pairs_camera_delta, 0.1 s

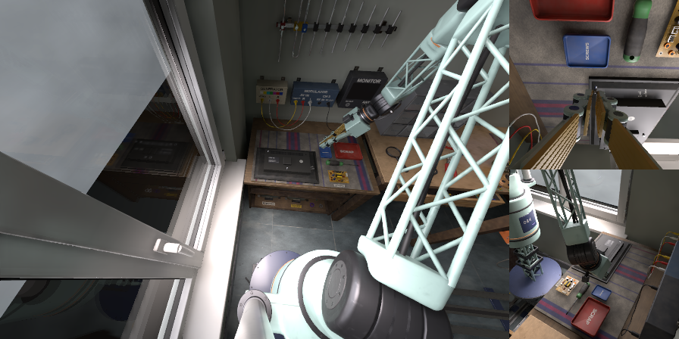R 414 -153 1011, -50 43 75, -19 79 -58, 8. Camera 882, 0 -54 -84

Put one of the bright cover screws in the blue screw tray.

position x=+27 y=-8 z=+18 rotation rx=-2.0 ry=+11.0 rz=-10.6 grip=-8
